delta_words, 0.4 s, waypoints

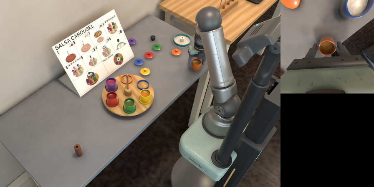R 326 1163 1160, 0 100 0, 99 0 15, 68. Base. Camera 1203, 0 78 63, 100 0 0

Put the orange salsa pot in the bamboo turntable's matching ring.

R away 1 close 27 B500500500
